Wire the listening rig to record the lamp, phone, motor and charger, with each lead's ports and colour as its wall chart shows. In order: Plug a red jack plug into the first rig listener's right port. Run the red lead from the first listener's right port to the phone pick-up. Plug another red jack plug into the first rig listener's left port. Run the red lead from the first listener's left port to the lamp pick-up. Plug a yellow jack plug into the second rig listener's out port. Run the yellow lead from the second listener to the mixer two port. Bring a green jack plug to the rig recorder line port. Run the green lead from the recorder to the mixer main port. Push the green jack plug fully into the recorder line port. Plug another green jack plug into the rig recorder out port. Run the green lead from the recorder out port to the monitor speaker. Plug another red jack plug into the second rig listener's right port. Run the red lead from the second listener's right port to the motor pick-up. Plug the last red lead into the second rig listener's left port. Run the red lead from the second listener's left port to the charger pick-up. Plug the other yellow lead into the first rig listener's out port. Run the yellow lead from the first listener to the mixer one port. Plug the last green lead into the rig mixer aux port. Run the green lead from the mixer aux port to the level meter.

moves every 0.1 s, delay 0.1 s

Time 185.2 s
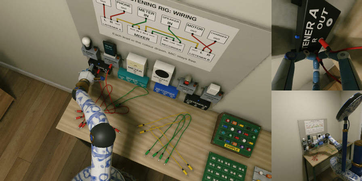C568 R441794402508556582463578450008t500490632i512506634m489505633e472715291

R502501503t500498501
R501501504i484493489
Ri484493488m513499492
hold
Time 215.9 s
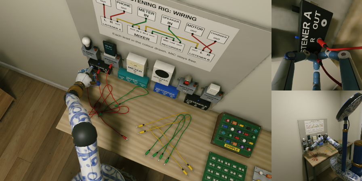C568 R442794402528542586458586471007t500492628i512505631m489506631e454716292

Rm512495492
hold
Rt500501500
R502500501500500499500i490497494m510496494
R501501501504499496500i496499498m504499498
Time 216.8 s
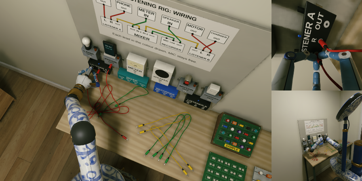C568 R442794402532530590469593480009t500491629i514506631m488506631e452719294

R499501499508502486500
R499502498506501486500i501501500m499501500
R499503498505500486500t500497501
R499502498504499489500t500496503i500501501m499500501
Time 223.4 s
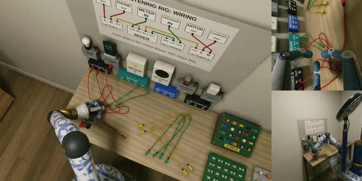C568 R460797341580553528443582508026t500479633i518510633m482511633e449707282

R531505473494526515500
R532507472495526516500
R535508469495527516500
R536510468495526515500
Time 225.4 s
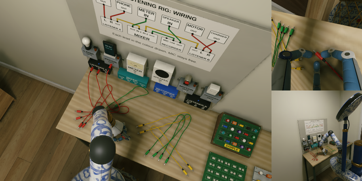C568 R490817307546583467433556548026t500479633i518510633m482511633e473702277

hold
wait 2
R500503500t500506500i495497500m505497500
R500507500500499500500
Rt500505500i495497500
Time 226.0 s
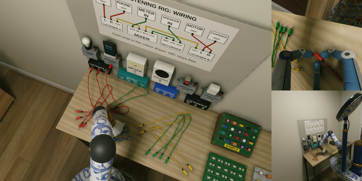C568 R490819307546583467433556548024t500480633i518510633m483510633e473703278

R501502499500499500500t500504500i495499500m505498500
Rt500504500i495499500
Rt500501499i497500498m503499498
Rt500501498i496499496m504498496
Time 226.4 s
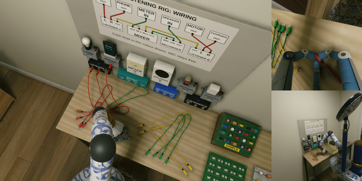C568 R490820307546583468432556547011t500486633i512506633m488507633e473704278

R500502500
Ri496499498
Ri496499498m504499498
Rt500502499i495499497m505499497
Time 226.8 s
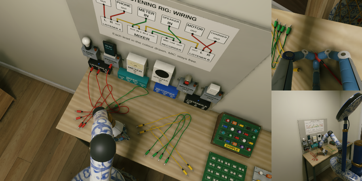C568 R490820307546583468432556547010t500487631i512505631m488505632e473704279

R501497500i494499497m506498497
R500491500t500503499i494498496m507498496
R499485501501498500500i493498495
R497482504501497499500i492497495m508497495
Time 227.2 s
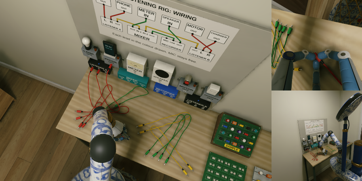C568 R490818307546583468432556547009t500488630i512505632m488505632e473703277

R493480509500494499500i491497494m509497494
R489477516500491499500t500502499i490497493
R483475524500487498500i489497492m510496493
R478475532500482497500t500503499i488496492m511496492
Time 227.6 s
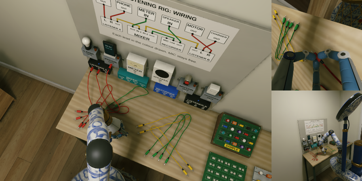C568 R486808313550583475427556539008t500489630i512504632m488505631e469699273

R474476537501478496500i488496491m512496492
R472476539501475496500t500503499i487496491m513495491e490501502
R472476539501473496500t500503499i486496490m513495490e492500502
R473477540502471496500i485496489
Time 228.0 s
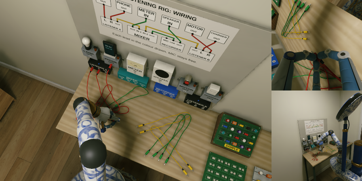C568 R476799328559580491421559517008t500490629i512504632m488505632e466700273

R473478540502470496500m514495489
R473478538502470496500t500502500
R474478538502470496500
R475478538502470496500
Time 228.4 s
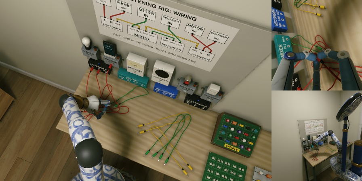C568 R464789347561577520425564483007t500491629i512504632m489506632e462699273

R474478539503470496500
R473477540503470496500
R474477540502472496500
R475477541502474497500t500501501i484497488
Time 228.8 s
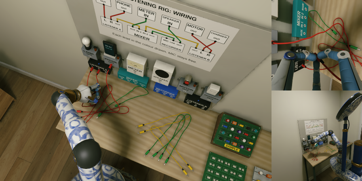C568 R452779365550573546443568454007t500491629i512504632m489506632e461699273

R478477540502477497500
R481478539502480498500
R486481536502484499500
R494484530502489499500m515495488
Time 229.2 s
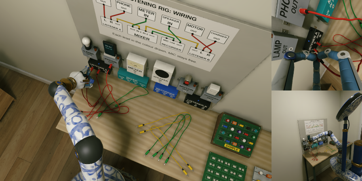C568 R441768385533570563467571438007t500491629i512504632m489506632e462703279

R499487524502493499500
R503490519i483498487
R504494513501499500500
Rt500500501
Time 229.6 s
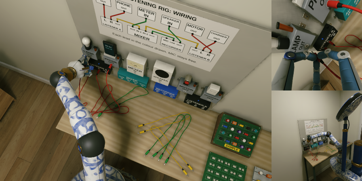C568 R440763394528569566473572436007t500491629i512504632m489506632e463706283

Rt500500502
hold
hold
Rm515494487
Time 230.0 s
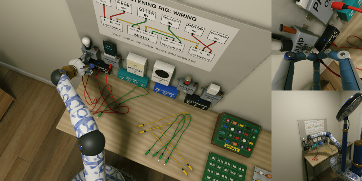C568 R441762395528569567473572436007t500491629i512504632m489506632e463707284

hold
Ri482498487
hold
Ri482498486
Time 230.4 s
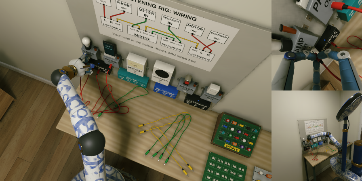C568 R441762395528569567473572436008t500490630i512504632m489506632e463707284

Rm515495488
hold
Rt500500501
Ri483499487
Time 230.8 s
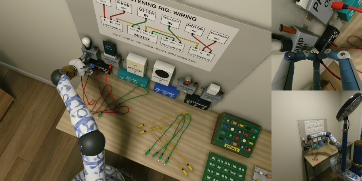C568 R441762395528569567473572436008t500490630i512504632m488506632e463707284

R501499501501502500500t500499501
R501499503503504499500m514495489
R501500505504506498500i483500488
R501500505504507498500t500500501
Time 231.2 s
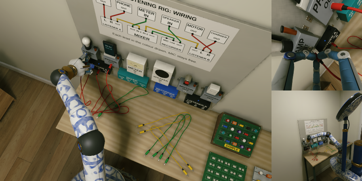C568 R441762396530567567472574439008t500489631i512504632m488506632e462707284

R501500504503505499500t500500501i484499488m514496489
R501500503
R502499504i485498489
R502499504
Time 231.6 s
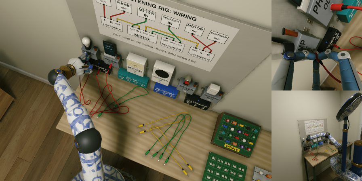C568 R442762398536564568469577444009t500489631i511506631m488505632e459709286

R501500503
R501500503501500499500m515497489
R501500502506500497500
R501500501512500495500
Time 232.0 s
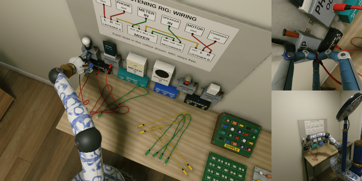C568 R442762399537564568470577444009t500489632i511506631m488505632e459710287

R501500501511500496500i486497490
hold
Ri486496490m515497489
hold
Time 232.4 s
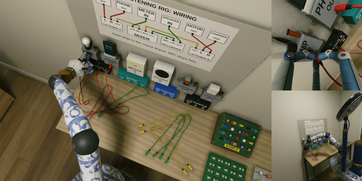C568 R442762400540552576474585455009t500489632i510507631m488505631e457708285

Ri487496490
R501500502m516498489
R502500503
R503500504
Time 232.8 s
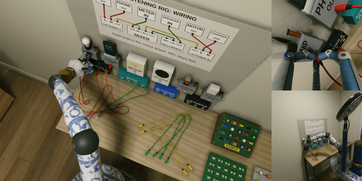C568 R442762400540552575474585455009t500489632i511507631m488506631e457708285

R503499504
R503500504
R503502504
Ri487494491
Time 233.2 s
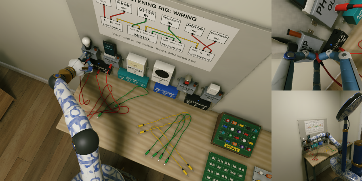C568 R442762400539552576474585454010t500489632i511508631m489507631e457708285

R503501504t500501500
R503500504
hold
Rm514497490
